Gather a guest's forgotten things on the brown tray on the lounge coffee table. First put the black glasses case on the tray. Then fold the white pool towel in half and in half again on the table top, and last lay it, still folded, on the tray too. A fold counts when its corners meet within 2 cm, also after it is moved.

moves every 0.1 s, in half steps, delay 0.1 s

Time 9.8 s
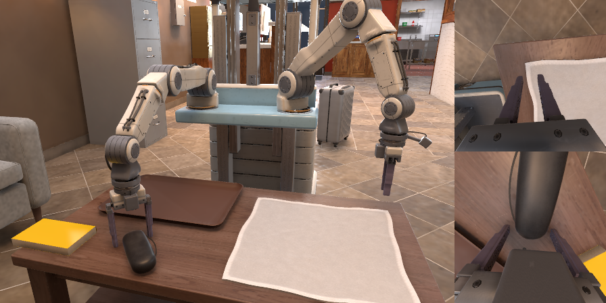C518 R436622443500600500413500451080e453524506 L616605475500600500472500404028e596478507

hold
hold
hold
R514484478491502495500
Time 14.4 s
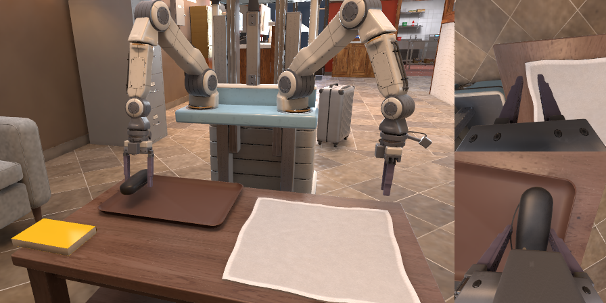C518 R426609503495598481403500524069e442477535 L616605475500600500472500404028e596479507

R498528511
R495528512499504501500
R494542513500506500500
R494538513499506501500
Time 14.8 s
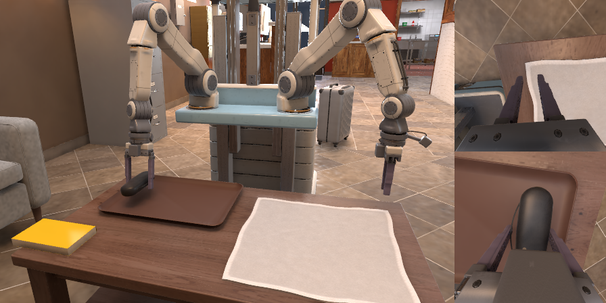C518 R426613505495598480404501526069e439480533 L616605475500600500472500404028e596478507

R496538507
R497534503
R497522500
hold
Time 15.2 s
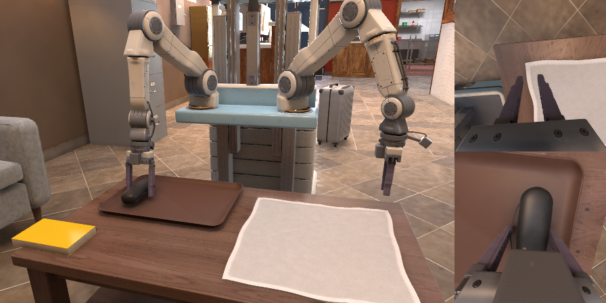C518 R425619506494598480404500528069e436485530 L616605475500600500472500404028e596478507

hold
hold
R500500500500500500511
R500498500
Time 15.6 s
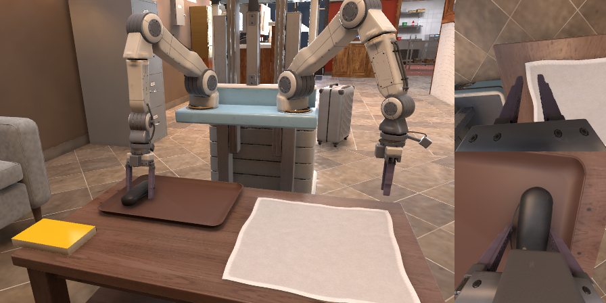C518 R425620506494598480404500528069e436486530 L616605475500600500472500404028e596478507

hold
hold
hold
R501498501
R503486503
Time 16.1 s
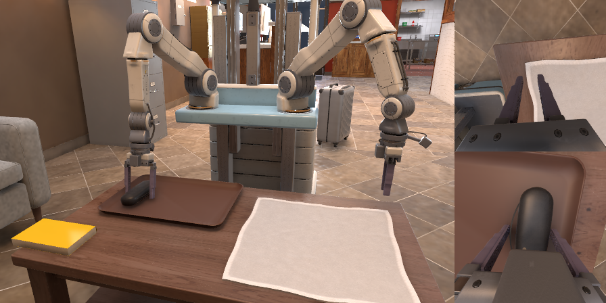C518 R425620506494598480404500528080e436485530 L616605475500600500472500404028e596478507

R505462507500496500500
R513438509497490500500
R532422512497480500500
R557430511499470499500
